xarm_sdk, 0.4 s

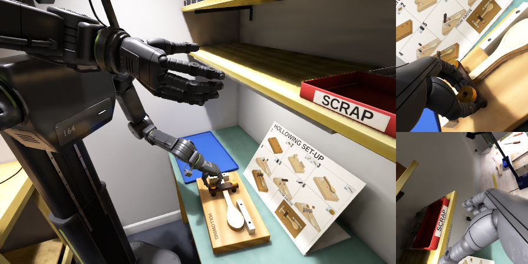R 515 -81 645, 74 65 -16, 59 -75 -30, 81, tips 13 -10 103, 18 89 104, 3 90 105, -11 90 102, -24 88 86. L 414 207 104, 1 0 -100, -90 -45 -1, 26, tips 13 -20 104, 20 -59 105, 5 -58 106, -8 -34 55, -18 -33 50. Base. Camera 619 -371 703, -34 80 -49, 93 35 -8
right.set_servo_cartesian([515.4, -81.0, 645.5, -118.3, -70.3, -21.9])
right.set_gripper_position(850)
right.move_thumb(12.5, -10.4, 103.3)
right.move_index(17.8, 89.0, 104.3)
right.move_middle(3.3, 89.6, 105.3)
right.move_ring(-10.6, 89.9, 102.2)
right.move_little(-23.6, 87.9, 85.8)
left.set_servo_cartesian([414.3, 207.1, 104.5, -179.4, -0.3, -63.5])
left.set_gripper_position(271)
left.move_thumb(13.0, -20.4, 104.2)
left.move_index(20.0, -59.1, 105.3)
left.move_middle(5.0, -58.3, 105.8)
left.move_ring(-8.1, -34.1, 55.0)
left.move_little(-18.1, -33.1, 49.5)
base.move(0.0, 0.0, 0.0)

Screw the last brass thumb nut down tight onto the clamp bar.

right.set_servo_cartesian([514.6, -80.4, 645.7, -118.3, -70.4, -21.9])
left.set_servo_cartesian([414.7, 206.3, 104.1, -179.5, 0.1, -113.2])
left.set_gripper_position(99)
left.move_thumb(13.4, -28.7, 102.4)
left.move_index(18.9, -54.4, 104.2)
left.move_middle(5.0, -52.4, 103.2)
left.move_ring(-8.1, -34.1, 53.0)
left.move_little(-18.1, -33.1, 47.6)
base.move(0.0, -0.1, 0.0)
